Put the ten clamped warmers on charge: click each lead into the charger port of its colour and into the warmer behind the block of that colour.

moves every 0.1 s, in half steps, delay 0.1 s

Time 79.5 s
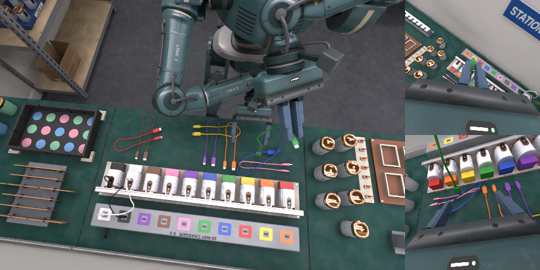C570 R535687312494562421400502509100e471638327 L538605288524565428405498467011e595541337

hold
hold
hold
hold
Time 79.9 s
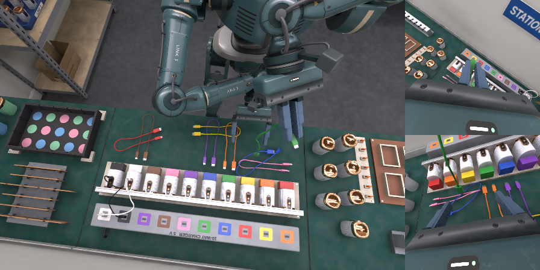C570 R535687312494562421400502509100e471638327 L539605288524565428406498467011e595541337

hold
hold
hold
hold
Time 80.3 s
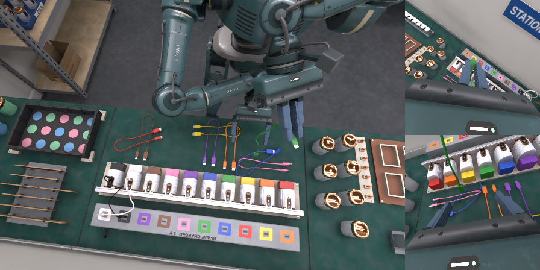C570 R535687312494562421400502509100e471638327 L539605288524565428406498467011e595541337

hold
hold
hold
hold
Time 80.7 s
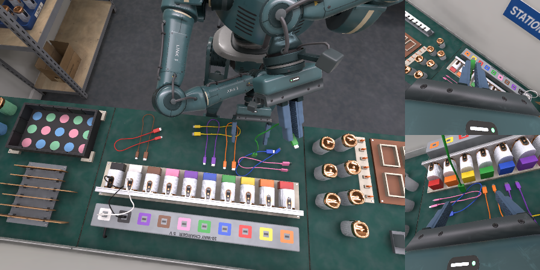C570 R535687312494562421400502509100e471638327 L539605288524565428406498467011e595541337

hold
hold
hold
hold
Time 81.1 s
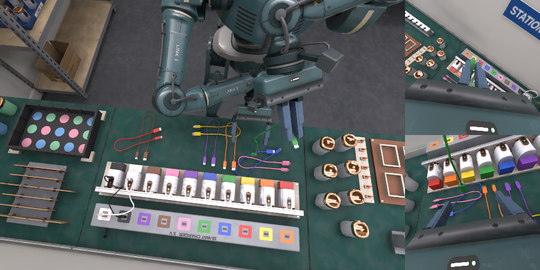C570 R535687312494562421400502509100e471638327 L539605288524565428406498467011e595541337

hold
hold
hold
hold
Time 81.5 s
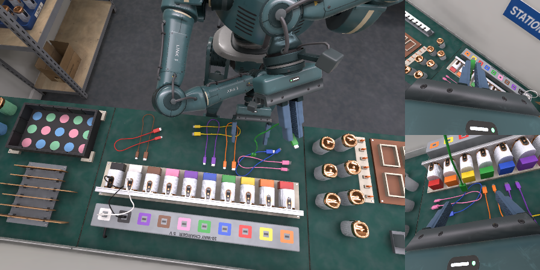C570 R535687312494562421400502509100e471638327 L539605288524565428406498467011e595541337

hold
hold
hold
hold
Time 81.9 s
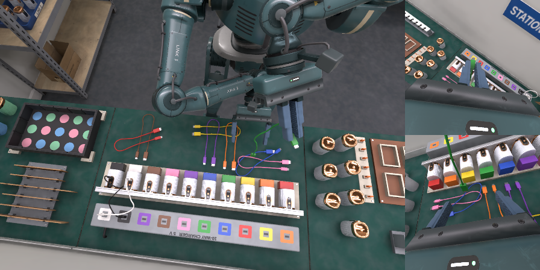C570 R535687312494562421400502509100e471638327 L539605288524565428406498467011e595541337

hold
hold
hold
hold
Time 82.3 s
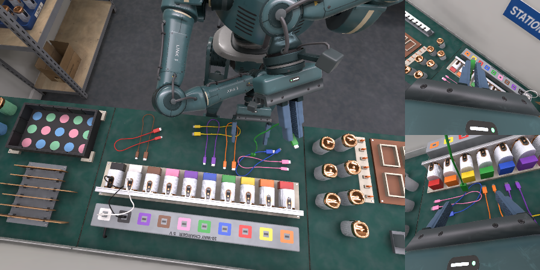C570 R535687312494562421400502509100e471638327 L539605288524565428406498467011e595541337

hold
hold
hold
R503500488498504500460
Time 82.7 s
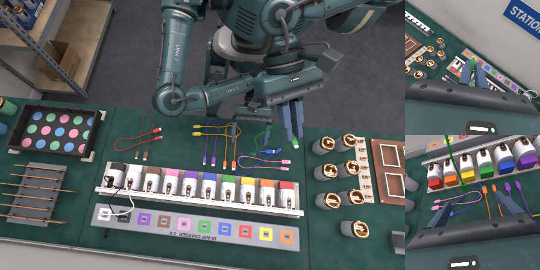C570 R535687312494562421400502509100e471638327 L539605288524565428406498467011e595541337

R507500477498508500460
R510500463500510500460
R511500453500512500460
R511500457500510500460
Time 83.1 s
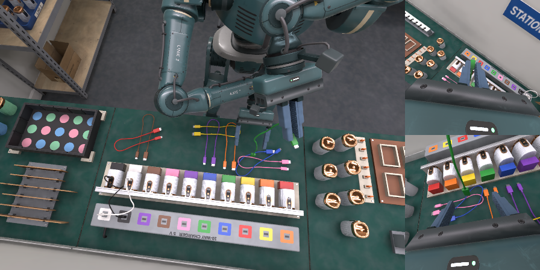C570 R537687306489561421401502515077e473638326 L539605288524565428406498467011e595541337

R510500469500508498460
R506500483500504498460
R501500494500502500460
R500500500500500500460
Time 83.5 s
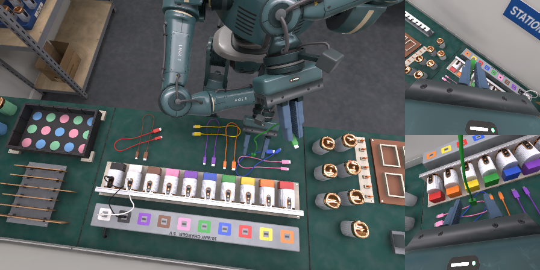C570 R538687300486561422402502520041e475638326 L539605288524565428406498467011e595541337

R500500500500500500463
hold
hold
hold
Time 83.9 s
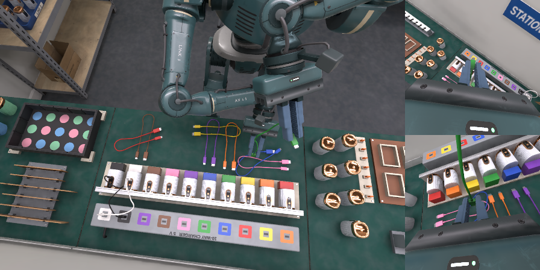C570 R538687300486561422402502520015e475638326 L539605288524565428406498467011e595541337

hold
hold
R494488495500498500500 L517510494499492510500
R487474488 L540520488495484524500
R478454479500498500500e471462487 L569536480493472541500
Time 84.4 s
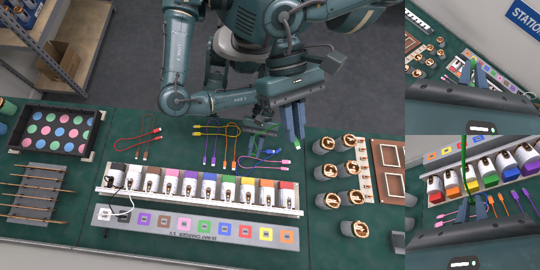C570 R537684299487561422402502519014e473636325 L542607287523566428408490462011e599542336

R471438471500498500500 L590550472492462555500e592520490
R468430466500496502500 L602558469491456561500
R464430464500496502500 L600558469491452561500
R459436455 L584562469493450562500
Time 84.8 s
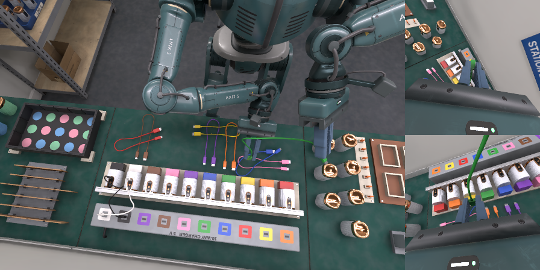C570 R530670292488561422401502516014e464625323 L562619281516570430437453439011e621549334

R453446440500496500500 L556564468495450562500
R435466414 L504568466495450560500
R420484388500496500500 L456572467497448560500e468548446
R410496371500496500500 L424574465497448560500e439550435
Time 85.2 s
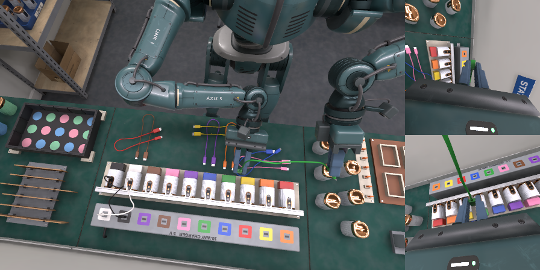C570 R517662275490561421401502514014e449616326 L565633274509574433489434426011e626560326

R409500367500496500500 L413574466499448558500e433558436
R418508376498496500500 L417574470501446559500e438564443
R428522391498496500500 L428570476501446559500
R451546422 L452558482502446557500
